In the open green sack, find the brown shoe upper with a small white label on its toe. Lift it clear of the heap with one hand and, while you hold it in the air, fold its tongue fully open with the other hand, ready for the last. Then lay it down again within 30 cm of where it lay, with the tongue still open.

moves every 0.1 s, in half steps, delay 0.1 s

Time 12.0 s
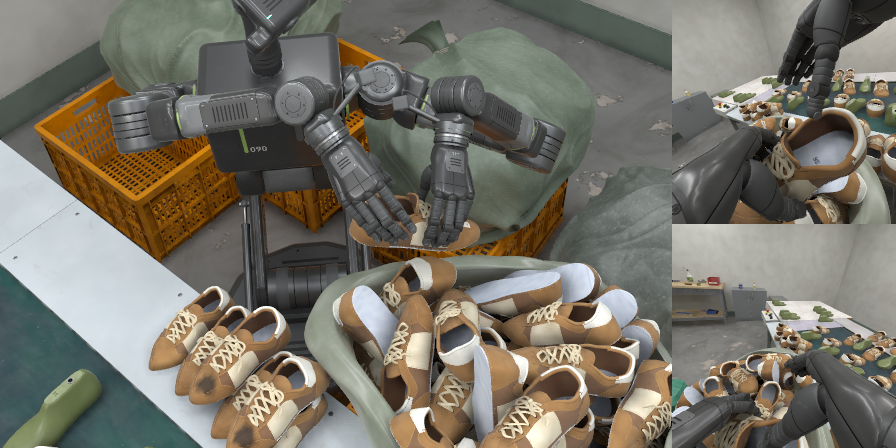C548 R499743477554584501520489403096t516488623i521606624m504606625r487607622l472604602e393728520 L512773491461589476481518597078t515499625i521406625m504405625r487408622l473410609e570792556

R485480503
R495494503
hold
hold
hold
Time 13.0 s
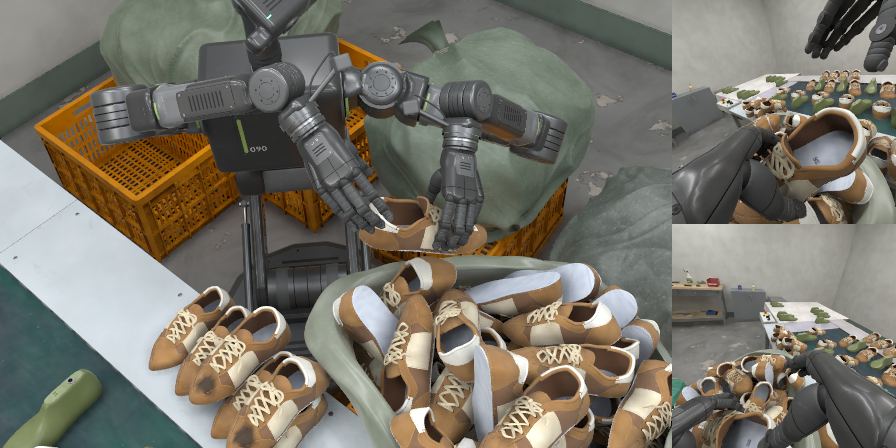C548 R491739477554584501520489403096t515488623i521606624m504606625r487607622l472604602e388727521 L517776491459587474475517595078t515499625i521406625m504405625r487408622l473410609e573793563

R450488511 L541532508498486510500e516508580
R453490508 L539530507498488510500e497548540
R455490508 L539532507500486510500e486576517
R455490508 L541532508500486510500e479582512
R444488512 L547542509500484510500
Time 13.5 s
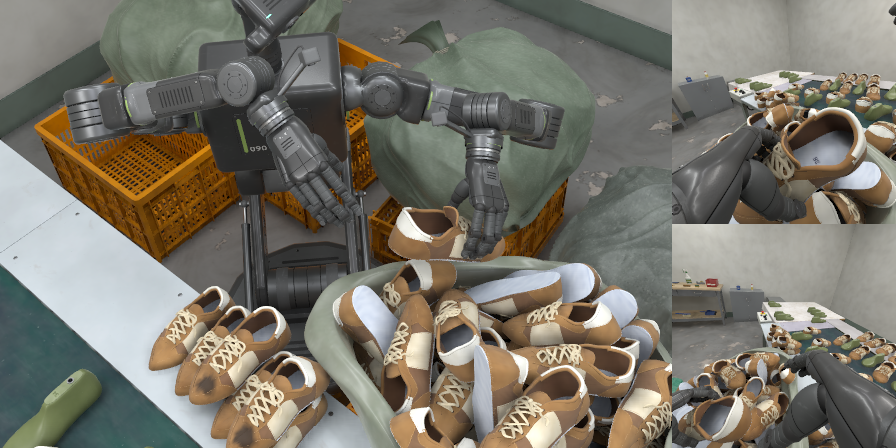C548 R480737479554584501520489403096t515488623i521606624m504606625r487607622l472604602e377727522 L527785493454583468463515592078t515499625i521406625m504405625r487408622l473410609e575799579

R429484514 L557558509497482512500i499523500m500512500r501506500
R427482514 L554572508499484512500
R440486511 L537576507500486510500
R461490507 L518570502
R480494506 L502560499
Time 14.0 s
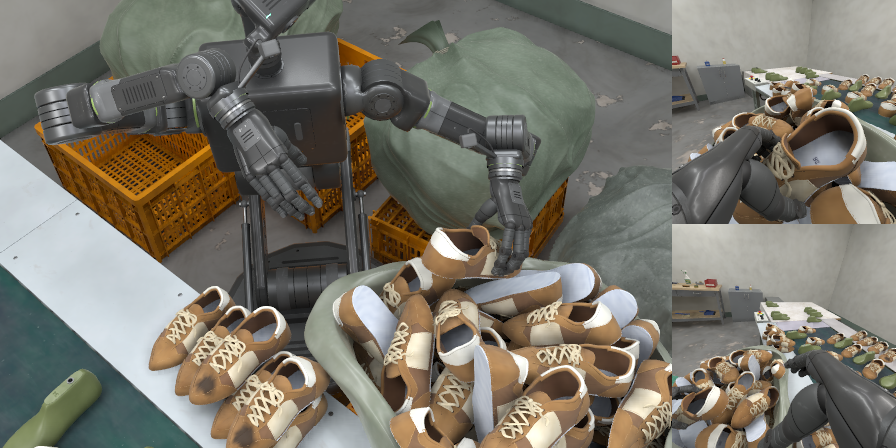C548 R465734481554584501520489403096t515488623i521606624m504606625r487607622l472604602e364728524 L539800494451578461450512586078t515499625i520406625m504405626r487408622l473410609e566822585

L497548497
R497498503 L494536499e479530512
L496524501
L496514501
L496508501
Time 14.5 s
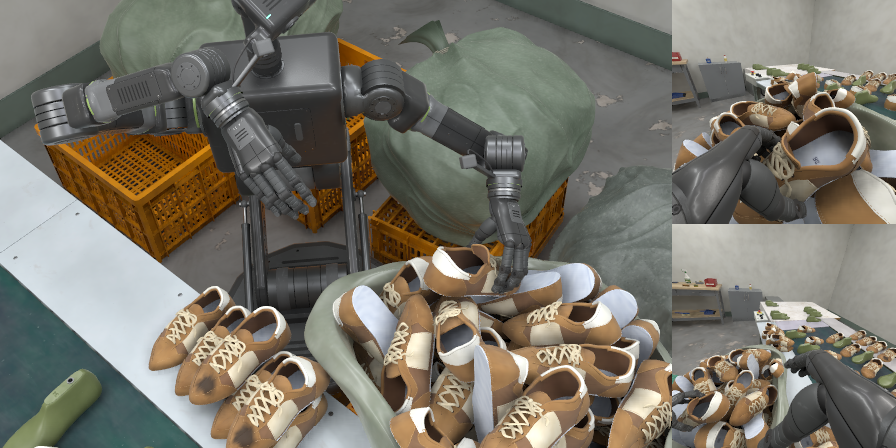C548 R464733482554584502520489403096t515488623i521606624m504606625r487607622l472604602e362728524 L539811493451578461450512586078t515499625i520406625m504405626r487408622l473410609e560831590

hold
L498500501
hold
Lt500461495r501507500
hold
hold
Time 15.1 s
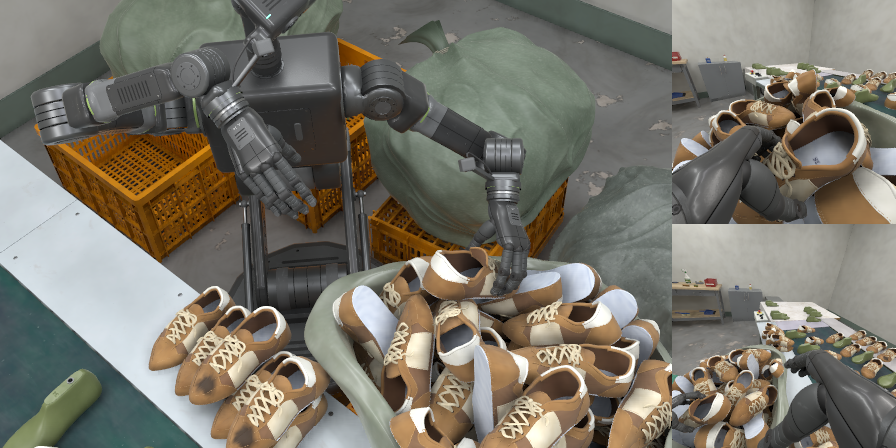C548 R464733482554584502520489403096t515488623i521606624m504606625r487607622l472604602e362728524 L539812493451578461450512586078t516499625i520406625m504405626r488408621l473410609e559831590

hold
L500496502t499472499i500516501m500508500r500505500
L500494502t500492501i500504501m500502500r500501500l500499500
Lt500501500i500499500m500499500r500499500
L499492504t500501500i500499500m500498500r500498500l500499499
L501490504t500501500i500498500m500498500r500498500l500498499
L503486505t500501500i500497500m500497500r500497500l500497499
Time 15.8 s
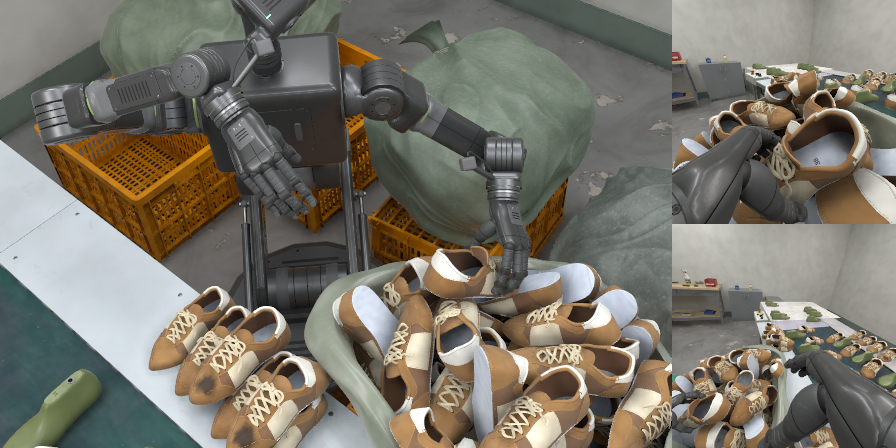C548 R464733482554584502520489403096t515488623i521606624m504606625r487607622l472604602e362728524 L539811493451578461450512586083t515502625i521404626m504404626r487407621l473409608e560831590

L506478508t500506500i500494500m500494500r500492500l500495498
L510468511t500509499i500494500m500491500r500490500l499489495
L515448516t500508499i500494499l500492496
L520430521i500496499r500494500
L525410524l499496498
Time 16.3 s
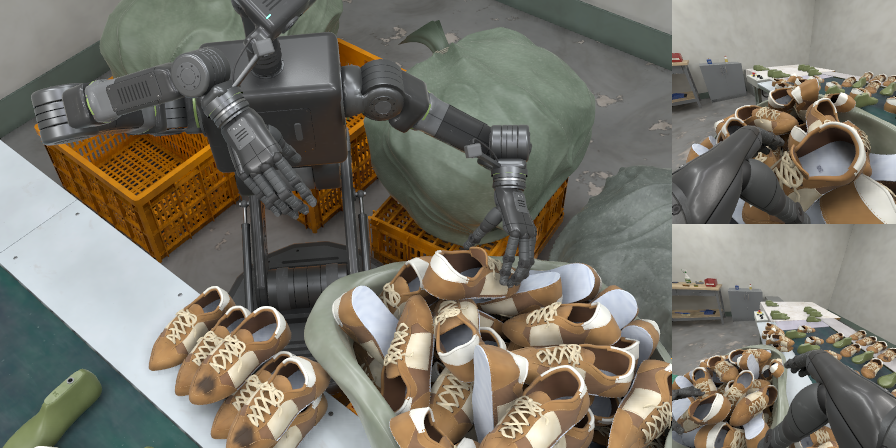C548 R464733482554584502520489403096t515488623i521606624m504606625r487607622l472604602e362728524 L542804496451578461450512586096t515511623i521396625m503394626r487396621l473398604e562828589

L529400525
L527402525
L524412522
L515434516
L510456511
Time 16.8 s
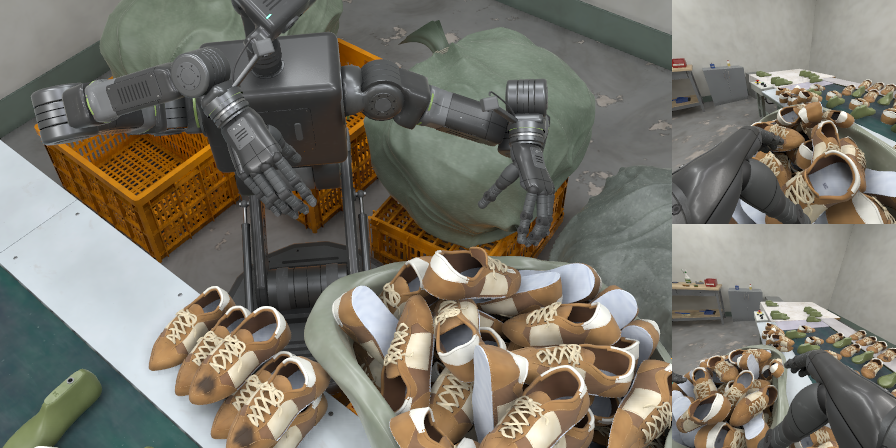C548 R464733482554584502520489403096t515488623i521606624m504606625r487607622l472604602e362728524 L549782501451578461450512586096t515512623i521396625m503394626r487393621l472395602e571813586

L503478507
hold
hold
hold
hold
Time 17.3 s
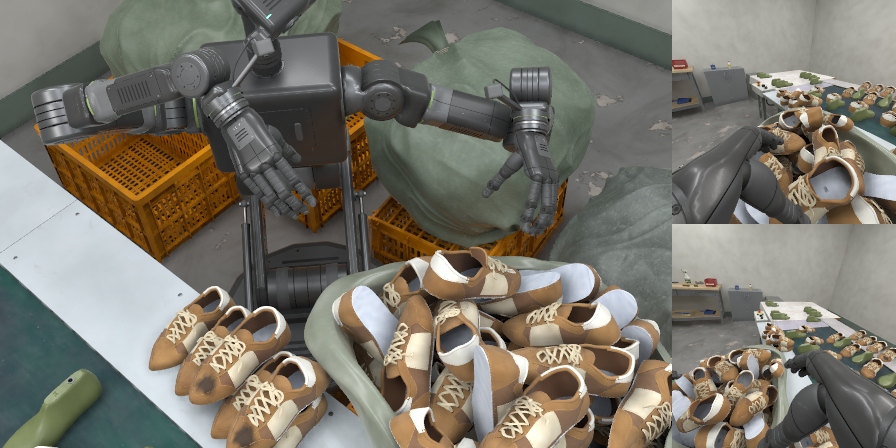C548 R464733482554584502520489403096t515488623i521606624m504606625r487607622l472604602e362728524 L549779502451578461450512586096t515512623i521396625m503394626r487393621l472395602e573809585

hold
hold
hold
hold
hold
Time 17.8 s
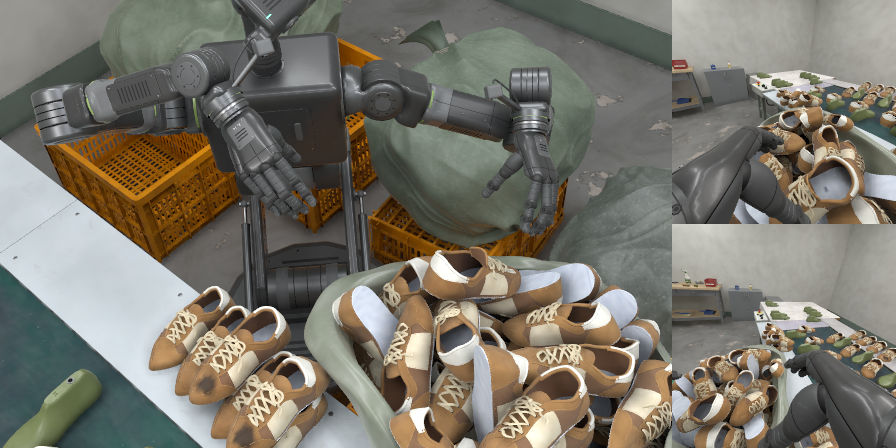C548 R464733482554584502520489403096t515488623i521606624m504606625r487607622l472604602e362728524 L549779502451578461450512586096t515512623i521396625m503394626r487393621l472395602e573809585

done
